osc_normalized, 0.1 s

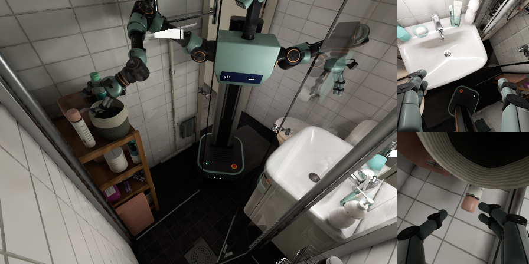R 543 -636 1165, 47 -78 -42, 65 63 -44, 57, tips 0 -38 145, 12 36 146, -12 37 147. L 345 339 1188, 40 1 -92, 35 -93 14, 126, tips 0 75 145, 12 -74 147, -12 -74 147. Camera 1088 -170 1637, -69 -3 -73, -10 99 5

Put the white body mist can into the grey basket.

[0.009, -0.010, -0.011, 0.088, -0.035, -0.043, 0.09, 0.000, 0.000, 0.000, 0.000, 0.000, 0.000, 0.000, 0.000, 0.000, 0.000, 0.000, 0.000, 0.000, 0.000, 0.000, -1.00, 0.000, 0.000, 0.000, 0.000, 0.000, 0.000, 0.000, 0.000, 0.000]
